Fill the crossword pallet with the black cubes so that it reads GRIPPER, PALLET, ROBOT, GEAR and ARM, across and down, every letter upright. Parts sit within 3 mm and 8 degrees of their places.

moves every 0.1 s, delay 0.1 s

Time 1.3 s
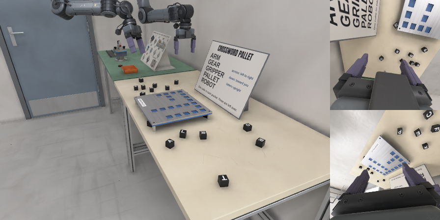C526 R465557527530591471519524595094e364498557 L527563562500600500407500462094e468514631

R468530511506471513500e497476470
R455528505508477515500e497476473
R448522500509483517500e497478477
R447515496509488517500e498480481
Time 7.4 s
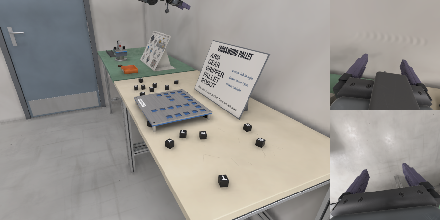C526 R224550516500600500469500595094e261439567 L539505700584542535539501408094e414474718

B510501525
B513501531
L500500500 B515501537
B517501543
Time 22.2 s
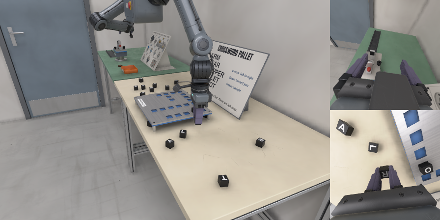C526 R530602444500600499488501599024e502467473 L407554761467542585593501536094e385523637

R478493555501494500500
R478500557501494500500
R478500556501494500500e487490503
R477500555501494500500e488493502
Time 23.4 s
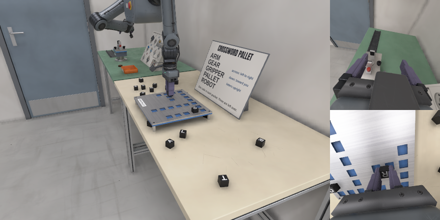C526 R503606511500600500463500593024e504467473 L407554761467542585593501536094e385523637

hold
hold
hold
R500502501
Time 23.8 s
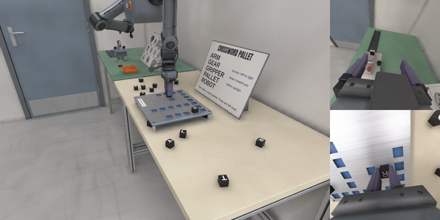C526 R503606511500600500463500593024e505468473 L407554761467542584593501536094e385523637

R500504501e511506501
R500506500e515509502
R500507500499500500515e514509501
R500505500499500500507e507506500
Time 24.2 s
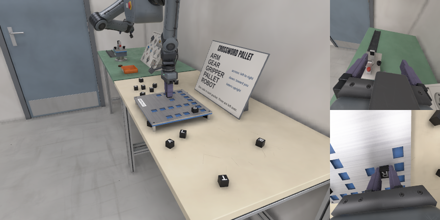C526 R503608511500600500463500593024e511471473 L407554761467542584593501536094e385523637

hold
hold
hold
hold
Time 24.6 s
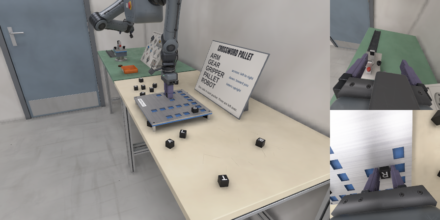C526 R503609511500600500463500593031e511472473 L407554761467542584593501536094e385523637

hold
hold
R500486500e496485502
R501474498500499500507e489471504
R502481486500495500500
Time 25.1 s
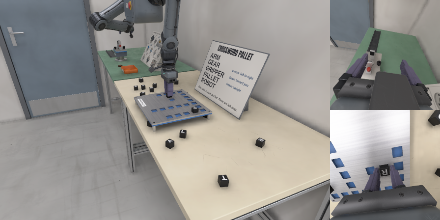C526 R503603511500600500462500593031e509465474 L407554761467542585593501536094e385523637

R505494473500491500500
R507500459500487500500
R510500448500483500500
R511499441500481500500
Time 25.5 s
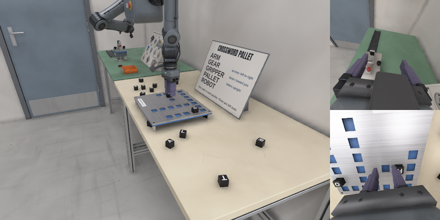C526 R506601494500600500445500583038e506458476 L407554761467542584593501536094e385523637

R511500439500480500500
R511500438500480500500e501498501
R511500438500479500500e502504499
R511500438500479500500
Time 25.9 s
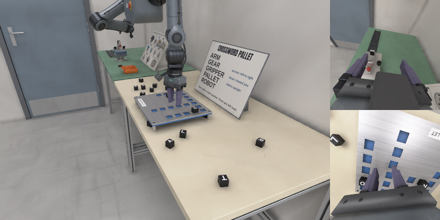C526 R511601462500600500419500559038e506456476 L407554761467542584593501536094e385523637

R511502439500480500500
R511513441499481500500
R510524445499482500500
R509523457500485500500
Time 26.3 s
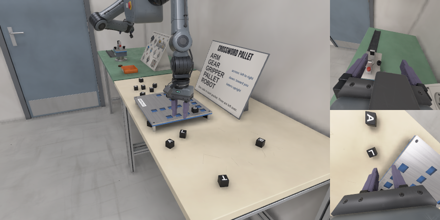C526 R515607439500600500407499536038e514468474 L407554761467542584593501536094e385523637

R506516469499490499500
R503508482499495499500
hold
hold
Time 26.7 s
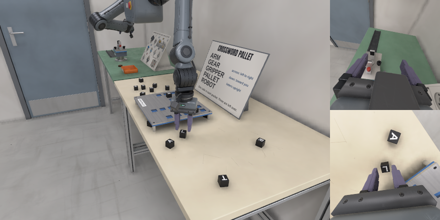C526 R517611431500600500403500526038e518477474 L407554761467542584593501536094e385523637

hold
R500508500e508508502
R500515501e513517503
R500516502
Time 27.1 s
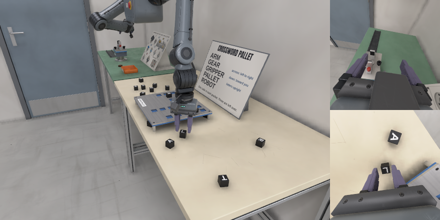C526 R517614431500600500404500526038e521481475 L407554761467542584593501536094e385523637

R499512501500500500477
hold
hold
hold
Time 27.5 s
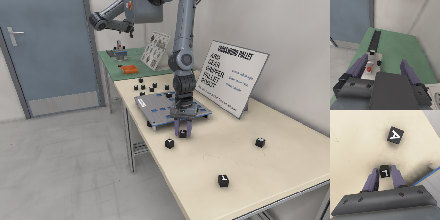C526 R517617431500600500404500526024e522484475 L407554761467542585593501536094e385523637

hold
hold
R500498501500501500500
R497487511500506500500e496479500
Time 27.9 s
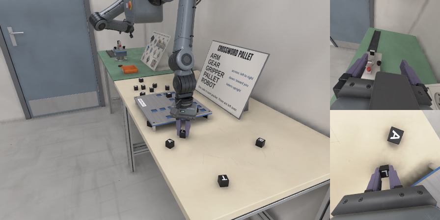C526 R517617431500600500404500527024e522484475 L407554761467542585593501536094e385523637

R493473523500513500500e491459500
R490465535500521500500
R489466547500526500500
R487478554501529500500
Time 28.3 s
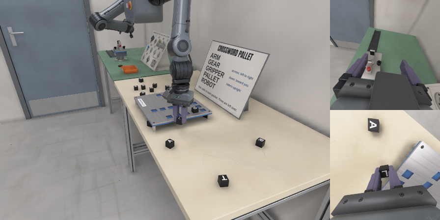C526 R513603446500600499416501554024e516463476 L407554761467542584593501536094e385523637

R486494556501531500500
R486503554501531501500
R487505549501528500500
R490508539500522500500
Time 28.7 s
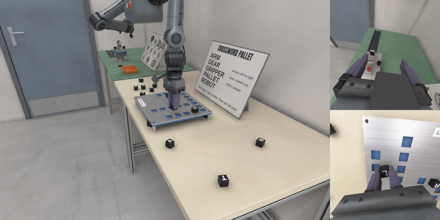C526 R507603470500600500449501586024e512457477 L407554761467542585593501536094e385523637

R492511529500516500500
R496508516501509500500
hold
hold
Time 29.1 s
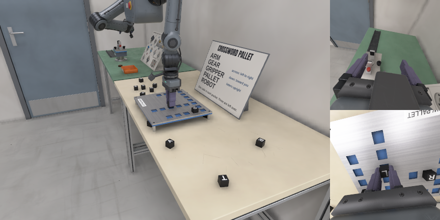C526 R505606478500600500463500593024e512460476 L407554761467542584593501536094e385523637

hold
hold
R500502500
R500504500
R500506501
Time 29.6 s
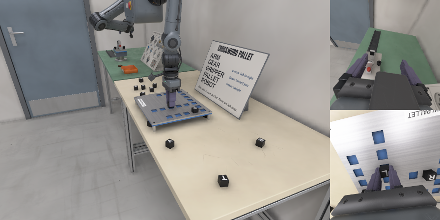C526 R505606478500600500463500593024e513461476 L407554761467542584593501536094e385523637

R500507501500500500514
R500505500500500500507
hold
hold
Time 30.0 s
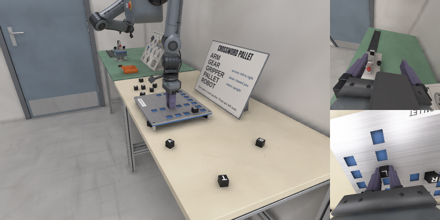C526 R505609478500600500463500593034e514464475 L407554761467542584593501536094e385523637

hold
hold
hold
hold
R500486500
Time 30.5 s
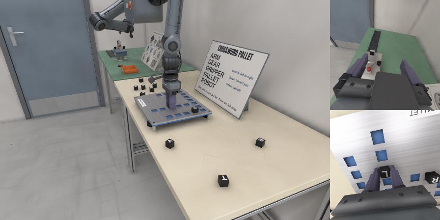C526 R505609478500600500463500593031e514464475 L407554761467542585593501536094e385523637

R500474498500499500507
R499481489500491500500e490480504
R500494480500481500500
R500500469500471500500
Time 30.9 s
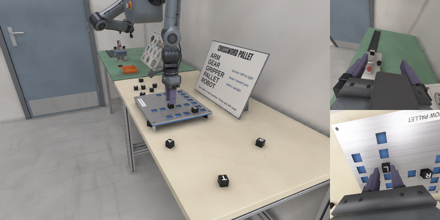C526 R505601475500600500454500589038e510456477 L407554761467542584593501536094e385523637

R499500459500463500500
R499499453500458500500
R499500451500456500500
R499500451500455500500
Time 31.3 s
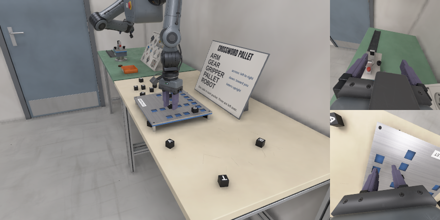C526 R505601456500600500412500548038e515460477 L407554761467542584593501536094e385523637

R499500451500455500500
R499500451499456499500
R498502451499456499500
R499511454499459500500
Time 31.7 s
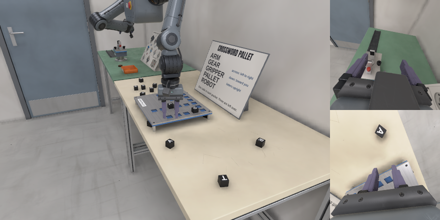C526 R504601434500600500402500481038e520471475 L407554761467542584593501536094e385523637

R500521458499463500500
R500523466500469500500e502568502
R500518475500476500500e491558502
R496512480500483500500e484543501
